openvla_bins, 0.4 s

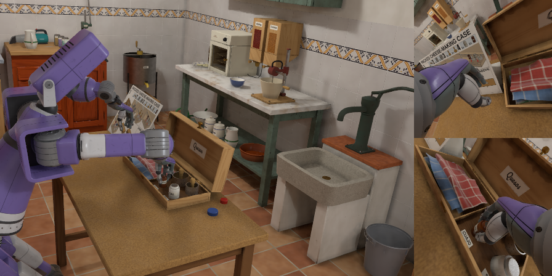R -188 177 1813, -8 93 36, 44 -29 85, 24, tips 15 26 124, 24 65 125, 6 65 126, -10 43 56. L -394 -54 2046, -7 93 36, -59 25 -77, 36, tips 15 -21 124, 21 -72 126, 4 -72 126, -12 -73 121. Base. Camera 877, 8 -93 -35

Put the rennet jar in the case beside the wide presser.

128 130 129 128 128 128 22 128 128 128 128 128 128 128 128 128 128 128 128 128 128 128 128 128 128 95 128 128 128 128 128 128 128 128 128 128 128 128 128 128 128
